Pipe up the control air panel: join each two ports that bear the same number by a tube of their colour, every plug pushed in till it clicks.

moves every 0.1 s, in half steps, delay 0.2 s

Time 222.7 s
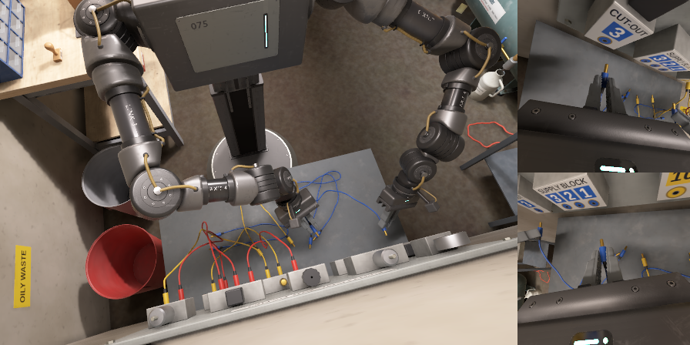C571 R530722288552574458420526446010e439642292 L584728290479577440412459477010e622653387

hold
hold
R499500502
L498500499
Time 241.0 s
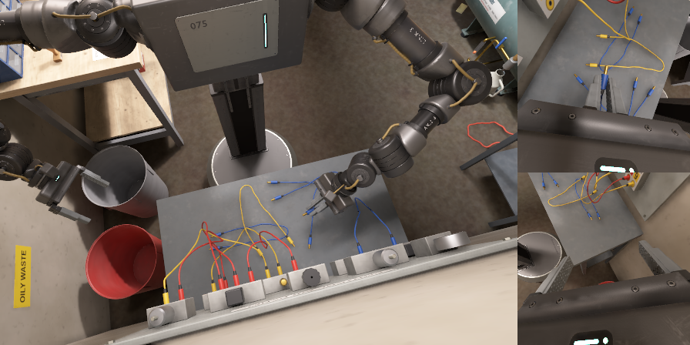C571 R379694300568567470493466406110e315613373 L528723301446577466452505588011e612652364

L517382537501526513500
L515382536500524512500
L514380538501520510500
L510382540501518510500
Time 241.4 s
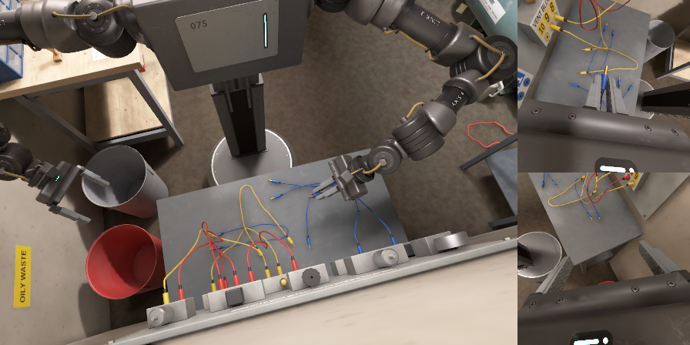C571 R379694300568567470493466406110e315613373 L530700308435572476468502595011e619639369

L509382541502516508500e519440526
L506384542502514508500e518438528
L503382543502512508500e515444529
L501382543500510507500e512452529
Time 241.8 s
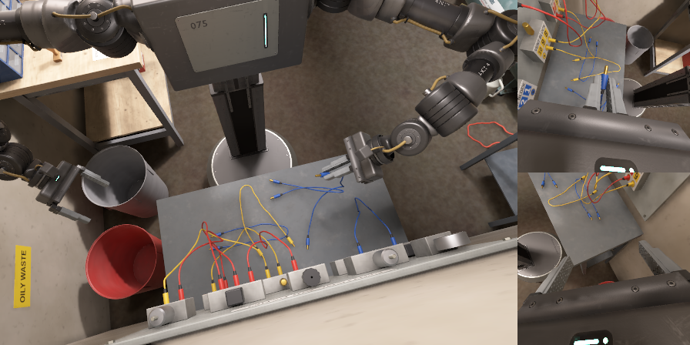C571 R379694300568567470493466406110e315613373 L533678315428568485480501598011e623629374

L499382545501508506500e509454527
L499384545499506504500e508454529
L497386546499506504500e506454528
L496384543499506504500
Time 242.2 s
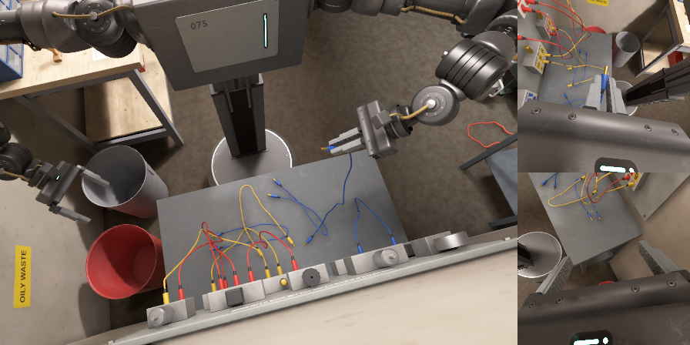C571 R379694300568567470493466406110e315613373 L533653325424565491488500599011e626618380

L496386543499506504500
L497388538499504504500
L498392537499504504500
L498400529
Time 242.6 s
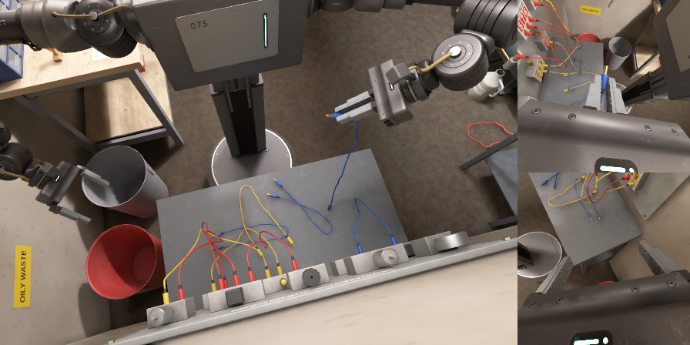C571 R379694300568567470493466406110e315613373 L533631333423563493491500600011e627610385

L499418521
L498446511
L498472503
L500492500500502500500
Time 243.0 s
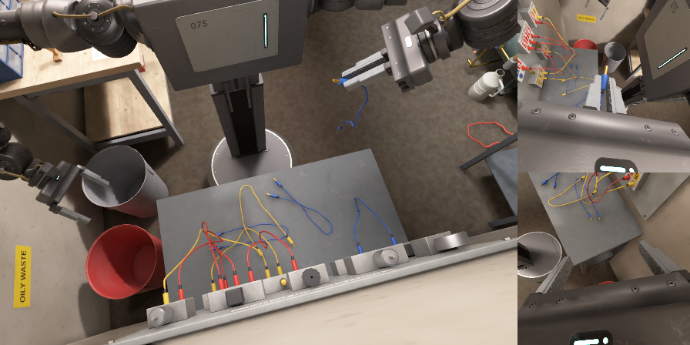C571 R379694301568567470493466406110e315613373 L533613339422562494493500600011e626603386

hold
hold
hold
hold
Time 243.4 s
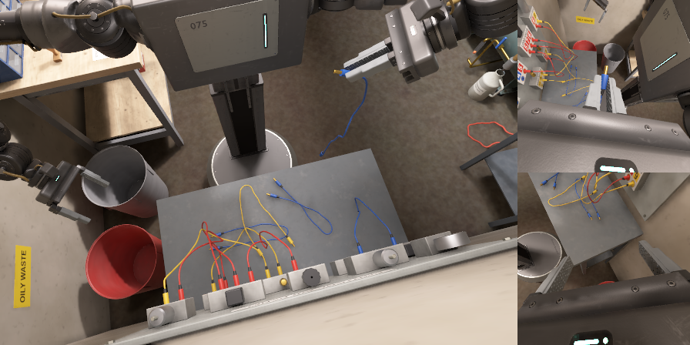C571 R379694300568567470493466406110e315613373 L533609340422562495494500600011e626602386

hold
hold
hold
hold
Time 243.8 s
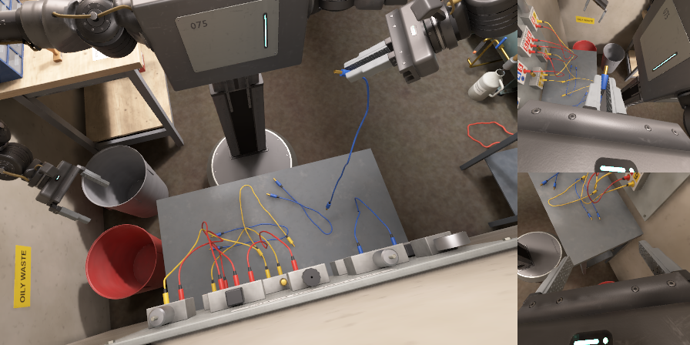C571 R379694300568567470493466406110e315613373 L533609340422562495494500600011e626602386

hold
hold
hold
hold
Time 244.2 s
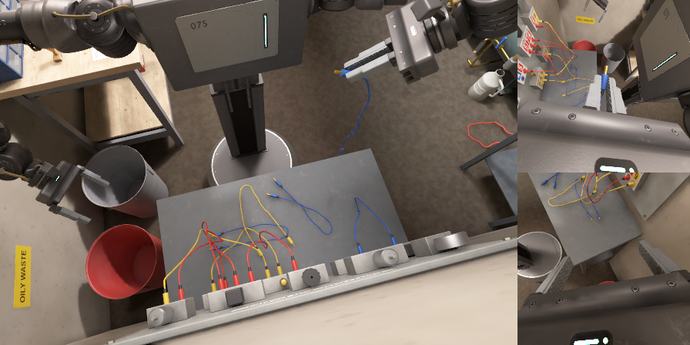C571 R379694300568567470493466406110e315613373 L533609340422562495494500600011e626602386

hold
L500500500
hold
hold
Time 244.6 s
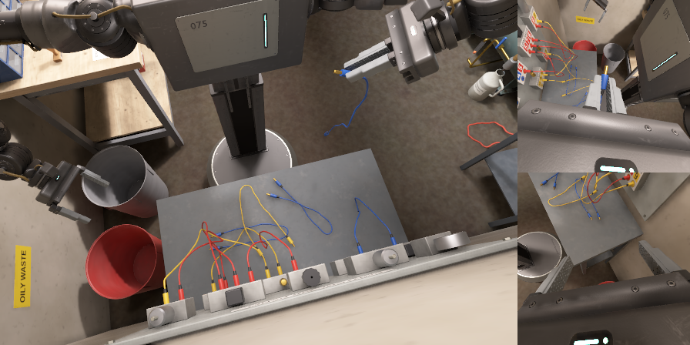C571 R379694300568567470493466406110e315613373 L533609340422562495494500600011e626602386

hold
hold
hold
hold
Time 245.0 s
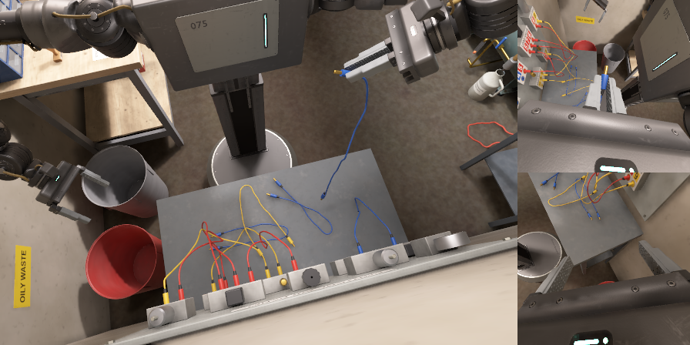C571 R379694300568567470493466406110e315613373 L533609340422562495494500600011e626602385

hold
hold
hold
hold
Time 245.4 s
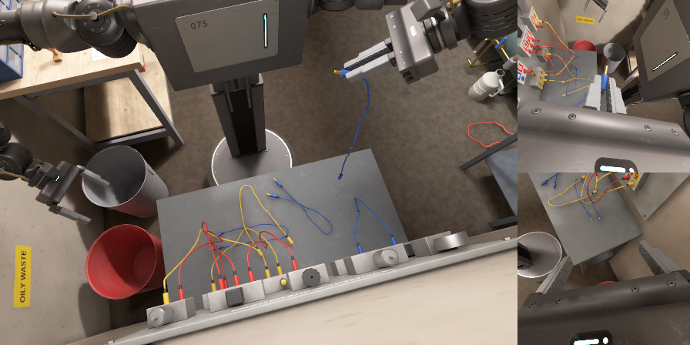C571 R379694300568567470493466406110e315613373 L533609340422562495494500600011e626602385

hold
hold
hold
hold
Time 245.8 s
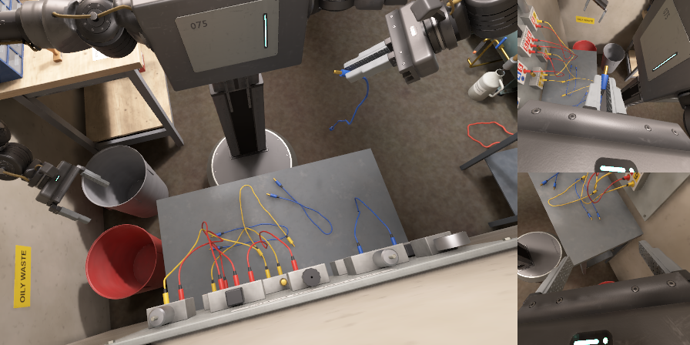C571 R379694300568567470493466406110e315613373 L533609340422562495494500600011e626602385

hold
hold
hold
hold
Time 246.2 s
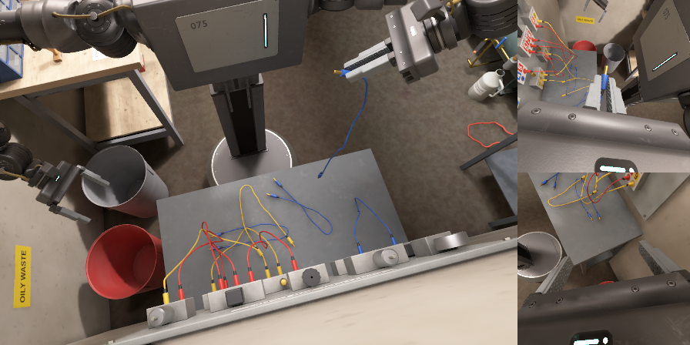C571 R379694300568567470493466406110e315613373 L533609340422562495494500600011e626602385

hold
hold
hold
hold
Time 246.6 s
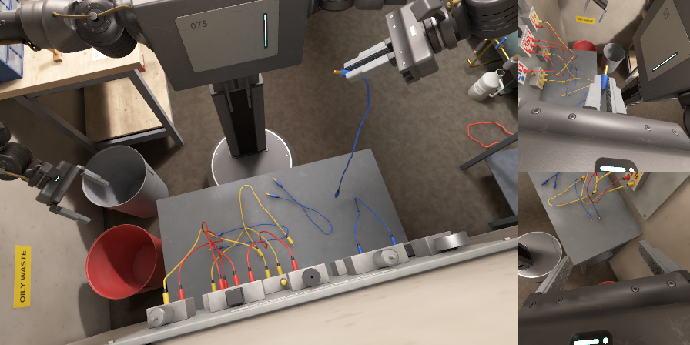C571 R379694300568567470493466406110e315613373 L533609340422562495494500600011e626602385

hold
hold
hold
hold
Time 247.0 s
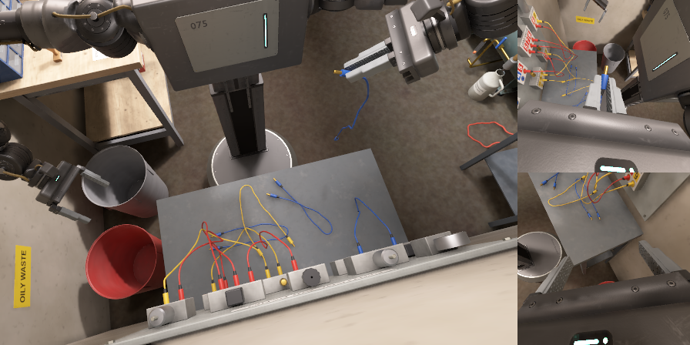C571 R379694300568567470493466406110e315613373 L533609340422562495494500600011e626602385

hold
hold
hold
hold
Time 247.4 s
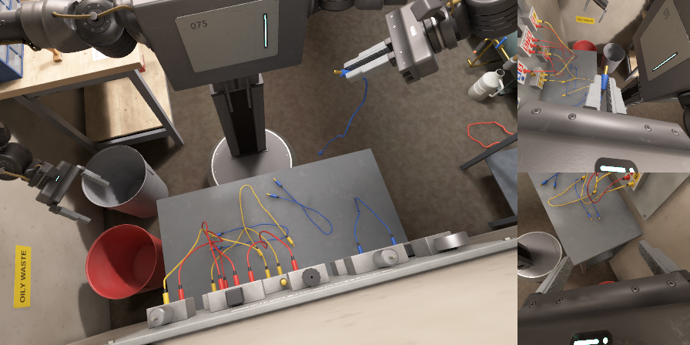C571 R379694300568567470493466406110e315613373 L533609340422562495494500600011e626602385

hold
hold
hold
hold
